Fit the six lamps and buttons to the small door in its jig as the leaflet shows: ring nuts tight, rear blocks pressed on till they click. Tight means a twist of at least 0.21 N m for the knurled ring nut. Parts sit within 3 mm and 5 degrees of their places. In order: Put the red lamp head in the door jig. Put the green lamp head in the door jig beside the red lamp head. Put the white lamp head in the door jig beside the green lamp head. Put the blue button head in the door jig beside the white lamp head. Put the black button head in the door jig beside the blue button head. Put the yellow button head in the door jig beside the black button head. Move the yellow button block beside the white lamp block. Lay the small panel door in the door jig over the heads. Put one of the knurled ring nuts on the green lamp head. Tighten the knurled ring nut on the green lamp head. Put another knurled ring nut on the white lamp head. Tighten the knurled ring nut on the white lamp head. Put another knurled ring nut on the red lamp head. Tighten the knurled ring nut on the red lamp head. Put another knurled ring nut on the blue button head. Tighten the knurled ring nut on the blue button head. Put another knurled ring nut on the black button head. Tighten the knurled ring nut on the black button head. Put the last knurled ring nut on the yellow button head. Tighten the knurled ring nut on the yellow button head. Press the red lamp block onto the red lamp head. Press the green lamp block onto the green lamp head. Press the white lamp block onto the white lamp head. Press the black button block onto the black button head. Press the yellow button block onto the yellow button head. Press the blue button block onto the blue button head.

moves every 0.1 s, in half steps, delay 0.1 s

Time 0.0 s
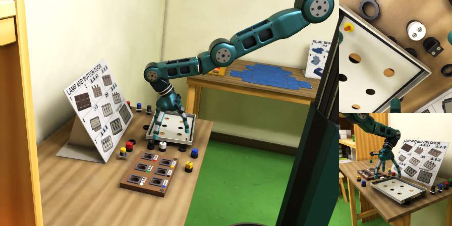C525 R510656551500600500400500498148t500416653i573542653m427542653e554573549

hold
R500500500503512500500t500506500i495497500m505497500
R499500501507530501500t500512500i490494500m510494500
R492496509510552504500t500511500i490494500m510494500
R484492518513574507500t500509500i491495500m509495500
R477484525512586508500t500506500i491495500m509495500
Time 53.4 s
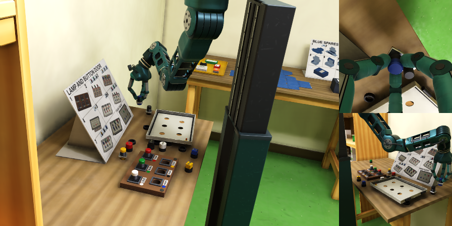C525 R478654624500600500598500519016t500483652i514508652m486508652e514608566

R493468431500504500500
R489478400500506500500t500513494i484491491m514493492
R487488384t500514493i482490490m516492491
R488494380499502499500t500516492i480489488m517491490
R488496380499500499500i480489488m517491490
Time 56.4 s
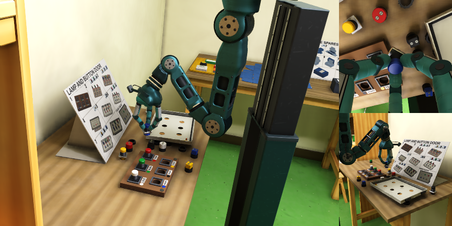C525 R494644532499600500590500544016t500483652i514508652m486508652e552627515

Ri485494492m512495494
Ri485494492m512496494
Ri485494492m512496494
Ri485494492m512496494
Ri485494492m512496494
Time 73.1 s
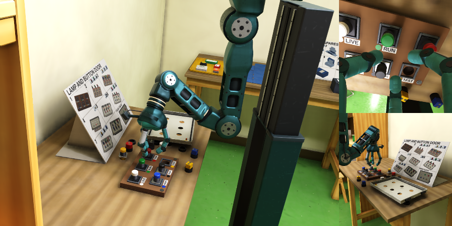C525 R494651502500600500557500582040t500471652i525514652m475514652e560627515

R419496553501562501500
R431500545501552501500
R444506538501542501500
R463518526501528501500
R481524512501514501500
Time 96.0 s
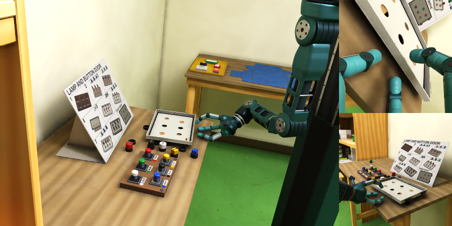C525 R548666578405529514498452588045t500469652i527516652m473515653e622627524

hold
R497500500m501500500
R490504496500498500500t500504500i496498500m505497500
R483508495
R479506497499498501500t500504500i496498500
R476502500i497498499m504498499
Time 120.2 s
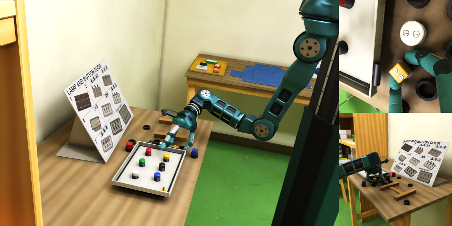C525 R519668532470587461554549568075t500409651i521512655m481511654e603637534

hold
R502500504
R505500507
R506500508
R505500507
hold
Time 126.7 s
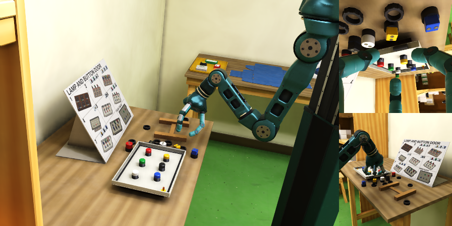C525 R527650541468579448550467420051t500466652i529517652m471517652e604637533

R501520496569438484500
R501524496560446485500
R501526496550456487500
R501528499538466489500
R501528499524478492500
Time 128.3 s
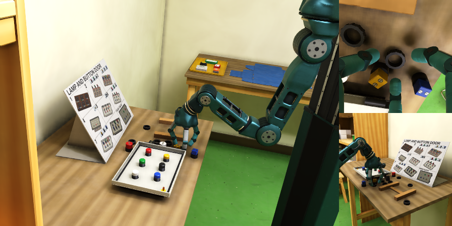C525 R528668541500600500587500451051t500466652i529517652m471517652e603637526

R500516500
Rt500499500
hold
hold
R500502500t500505501i496498501m504498501
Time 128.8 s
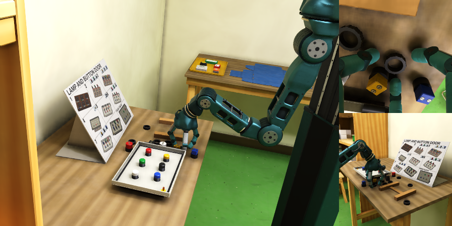C525 R528670541500600500587500451051t500466652i529517652m471517652e604638526

R500500500t500511500i491495500m509495500
Rt500512500i490494500m510494500
Rt500513500i490494500m511494500
Rt500512500i490494500m510494500
Rt500505500i495497500m505497500
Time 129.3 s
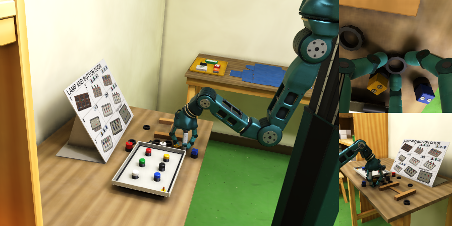C525 R528670541500600500587500451028t500479653i520512653m480512653e604638526

R500500500t500503497i495497497m505497497
R500500500t500506495i491495494m509495494
R500494500t500509495i489494493m512493493
R500486500m511494494
R500474500i490494495
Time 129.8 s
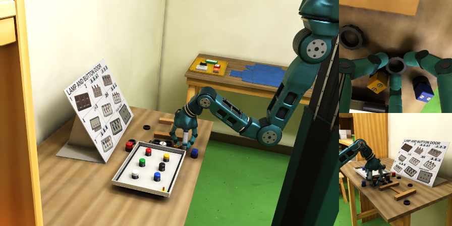C525 R528669541500600500587500451026t500480652i519511652m481511652e604638526

R501466499
R500464500
R500466500
R500480500
R500494500
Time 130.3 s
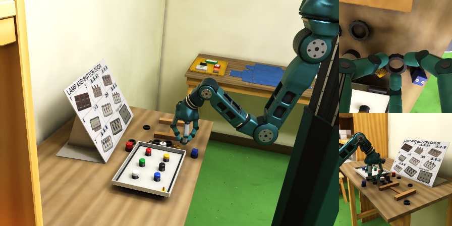C525 R528660541500600500587500451026t500480652i519511652m481511652e600637526

hold
hold
R500478500
R500456500
R500452500
R500462500
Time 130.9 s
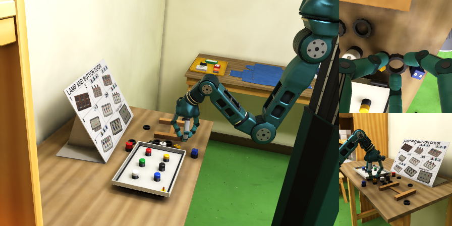C525 R528656541500600500587500451026t500480652i519511652m481511652e597636526

R500476500
hold
hold
hold
R500498500
R500488500e500488500
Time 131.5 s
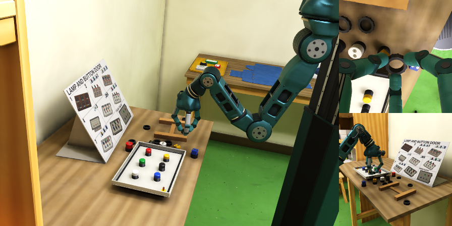C525 R528650541500600500587500451026t500480652i519511652m481511652e594635527

R500474500e500474500
R500462500e500462500
R500454500e497458500
R500446500e492456500
R500456500e497460500
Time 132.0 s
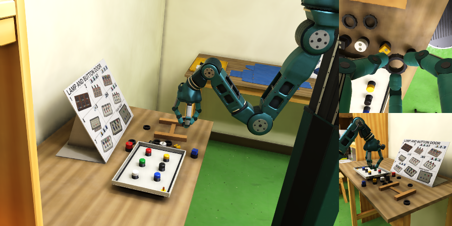C525 R528641541500600500587500451026t500480652i519511652m481511652e593627527

R500462500e501460499
R500460500e500458500
R500456500e500458500
R500458500e500458500
R500460500e501460499
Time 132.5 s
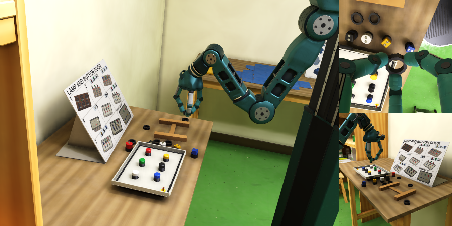C525 R528629541500600500587500451026t500480652i519511652m481511652e593616527

R500460500e501460499
R500460500e501460499
R500462500e503460500
R500460500e501460499
R500464500e504460498
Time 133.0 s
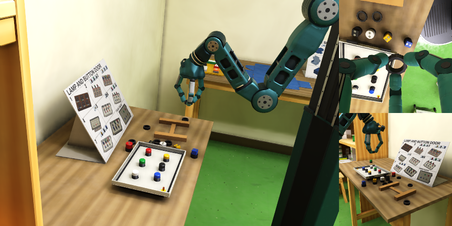C525 R528618541500600500587500451026t500480652i519511652m481511652e593605527

R500474500e510464498
R500486500
hold
hold
hold
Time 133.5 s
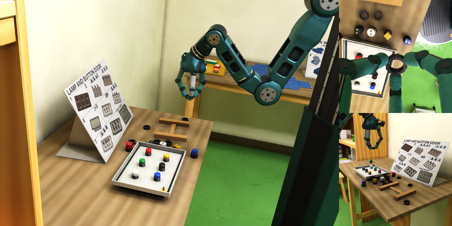C525 R528613541500600500587500451026t500480652i519511652m481511652e594598527

hold
hold
B506500497
B519500492
B535500485
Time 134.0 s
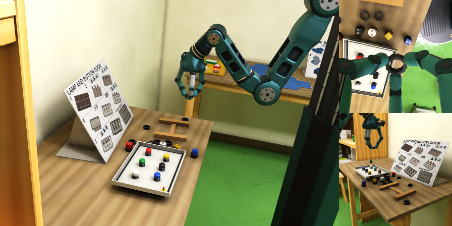C525 R527613542500600500587500451026t500480652i519511652m481511652e593598527

B546499480
B551499477
B548499480
B538499484
R511496502 B522500490
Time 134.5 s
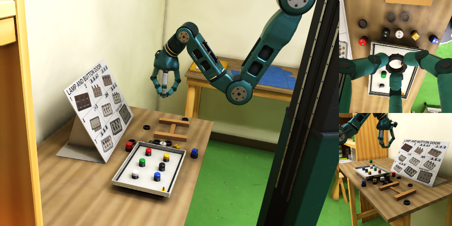C525 R502614543501600500583499444026t500480652i519511652m481511652e570598524

hold
hold
hold
hold
hold
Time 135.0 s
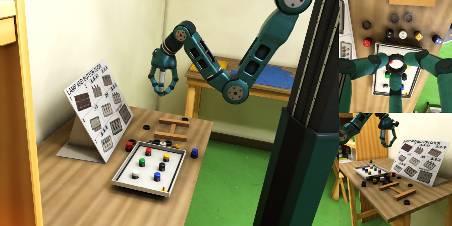C525 R502613544500600500583500444026t500480652i519511652m481511652e565598523

hold
hold
hold
hold
hold
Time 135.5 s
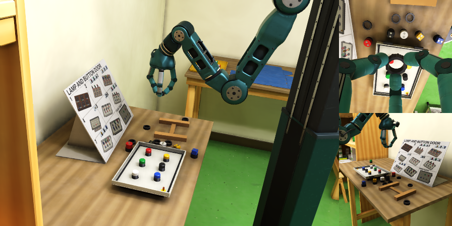C525 R501613544500600500583500444026t500480652i519511652m481511652e565598523

R494514483500492500500
R489530462500484500500
R486544441500476500500
R486554430500472500500
R484562420500470500500
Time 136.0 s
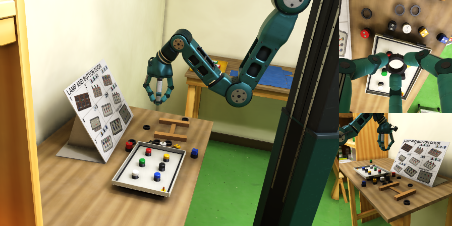C525 R499620534500600500589500455026t500480652i519511652m481511652e568599521

R481566414499468501500
R480566416499468501500
R480566416499468501500
R480562419499468501500
R481560423500470503500
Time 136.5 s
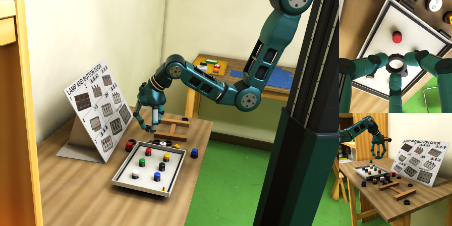C525 R494638511501600500599499484026t500480652i519511652m481511652e573600516

R486556435500476503500
R490550452499484501500
R492542471499490501500
R495534485499494501500
R498520496
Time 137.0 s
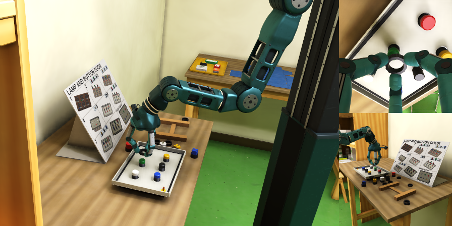C525 R490652498500600501600500501026t500480652i519511652m481511652e572600513

R500506500
hold
hold
R497506500
R496514499
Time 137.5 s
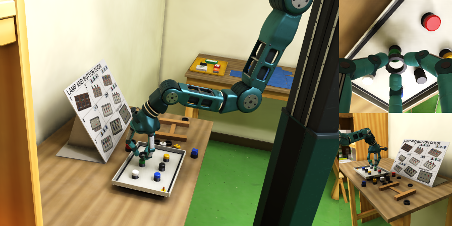C525 R490654498500600500600500502026t500480652i519511652m481511652e572600513

R496516499
R499516499
R500518500
R500518500
R500518500
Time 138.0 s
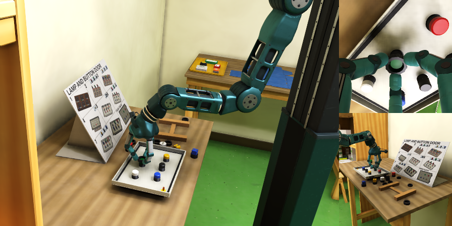C525 R490659497500600500600500502026t500480652i519511652m481511652e572600513

R500516500
R500512500
R500510500
hold
hold
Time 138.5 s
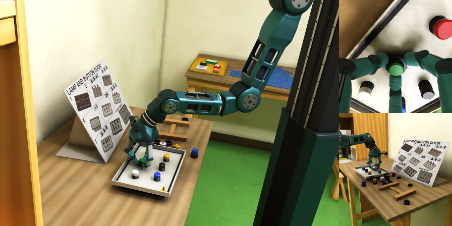C525 R490662498500600500600500502026t500480652i519511652m481511652e572600513

R500500500499540499500
R500500500499580499500
R500502500501598499500
R500500500501606499500
R500500500500612500500
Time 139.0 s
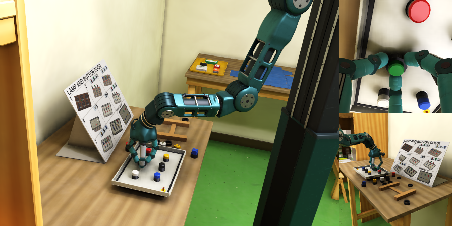C525 R490662498500600499585499447026t500480652i519511652m481511652e568599510

R500502500500614500500t500509496i491493496m510495496
R500500500501614499500
R501500499501614499500
R501502499500614497500
R500500500499612499500
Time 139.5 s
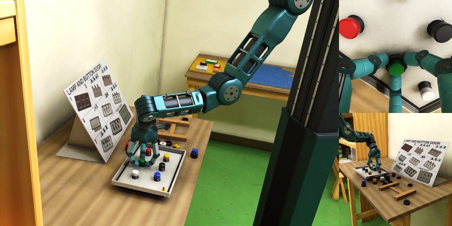C525 R490662498499600500494500400026t500480652i519511652m481511652e552591502

R499500499499612499500
R499500499500612497500
R499500499499612499500
R499500499500614500500
R500500500500614500500
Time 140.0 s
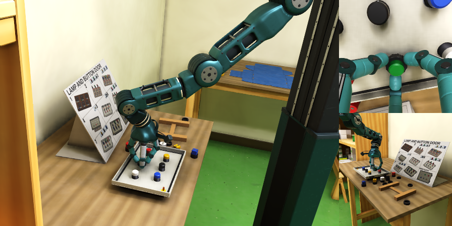C525 R490662498500600500410500457026t500480652i519511652m481511652e534577503

R500500500499614499500
R499502499497614500500
R499502499499612501500
R499500501499612501500
R499502501499614501500
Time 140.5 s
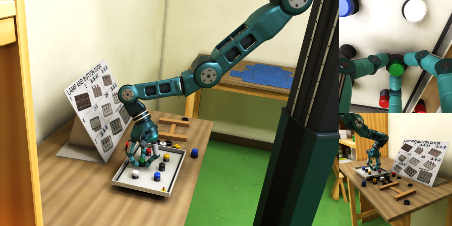C525 R490662497500600500418500558026t500480652i519511652m481511652e536581512

R499502501500614500500
R499502501500614500500
R499502501499614501500
R499502501500614503500
R500502503501614501500
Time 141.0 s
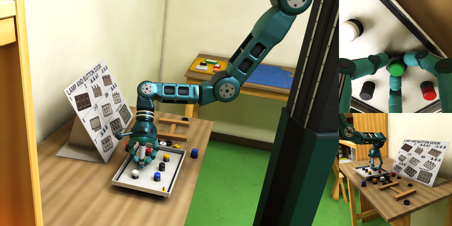C525 R490662497501600500512500599026t500480652i519511652m481511652e555594517

R501502501501612501500
R501502501501608501500
R501502501503600503500
R501502501503584503500
R501500501502548504500
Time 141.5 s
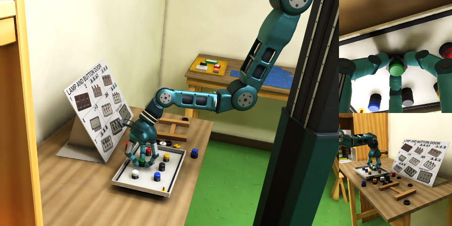C525 R490662497501600499590499544026t500480652i519511652m481511652e570599515

hold
hold
Rt500507497i491494496m510496496
R501502501501498499500t500503498i496497498m504498498
Rt500499500i501500500m499500500
